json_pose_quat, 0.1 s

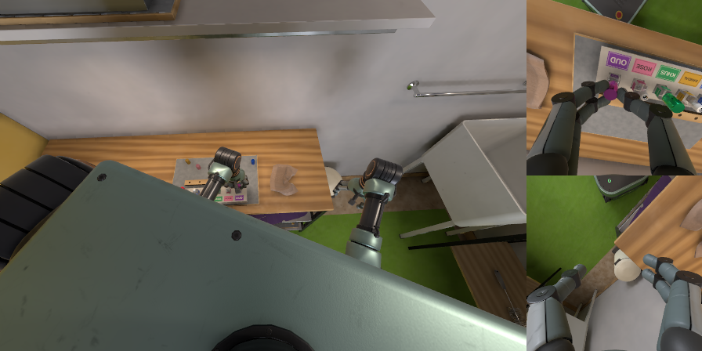R 453 -206 163, 0 0 -100, 32 95 0, 80, tips 0 -49 146, 12 48 146, -12 48 146. L 355 248 104, 1 0 -100, -58 81 0, 7, tips 0 11 145, 12 -15 146, -12 -12 145. Base. Head 22 64. Camera 108 23 865, 40 16 -90, 37 -93 0
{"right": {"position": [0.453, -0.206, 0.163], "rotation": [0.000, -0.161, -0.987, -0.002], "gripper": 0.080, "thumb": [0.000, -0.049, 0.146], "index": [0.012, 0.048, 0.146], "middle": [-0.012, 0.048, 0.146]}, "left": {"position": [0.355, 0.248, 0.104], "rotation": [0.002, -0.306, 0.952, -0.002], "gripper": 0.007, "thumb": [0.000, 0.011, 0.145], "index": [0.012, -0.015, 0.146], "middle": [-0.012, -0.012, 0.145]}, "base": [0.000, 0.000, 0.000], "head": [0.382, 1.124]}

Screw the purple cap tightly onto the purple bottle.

{"right": {"middle": [-0.012, 0.049, 0.146]}, "left": {"position": [0.356, 0.248, 0.103], "rotation": [0.001, -0.058, 0.998, 0.000], "gripper": 0.000, "thumb": [0.000, -0.008, 0.136], "index": [0.012, 0.001, 0.140], "middle": [-0.012, 0.003, 0.139]}, "base": [0.000, 0.000, -0.001], "head": [0.381, 1.124]}
